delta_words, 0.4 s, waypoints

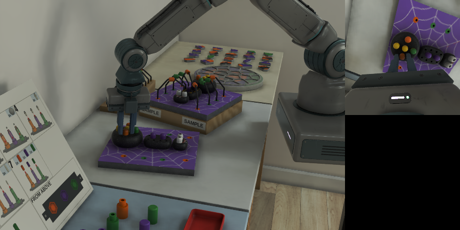R -102 545 1271, -6 98 16, 96 1 28, 21. Base. Camera 1419, 2 36 93, 100 -5 0

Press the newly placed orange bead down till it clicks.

R up 14 away 2 tipnear 9 tipright 3 close 21 B500500500
